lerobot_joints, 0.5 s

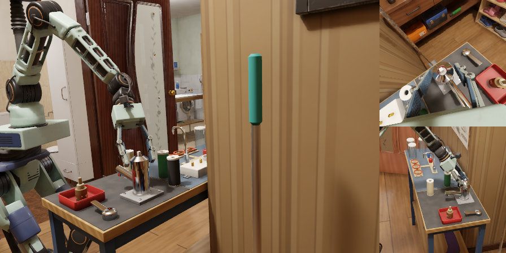R joints 24 39 23 106 -87 36 -68, 625 -187 124, 41 -46 -79, -74 -67 1, 70. Torso joints 364. Camera 1028 -975 365, -28 94 -17, 96 28 -5
{"j1.pos": 24.5, "j2.pos": 39.3, "j3.pos": 22.6, "j4.pos": 105.8, "j5.pos": -87.2, "j6.pos": 36.1, "j7.pos": -68.2, "grip.pos": 50, "t1.pos": 364.0}

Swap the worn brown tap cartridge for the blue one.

{"j1.pos": 27.5, "j2.pos": 33.9, "j3.pos": 24.0, "j4.pos": 105.8, "j5.pos": -80.0, "j6.pos": 36.4, "j7.pos": -76.9, "grip.pos": 50, "t1.pos": 363.9}
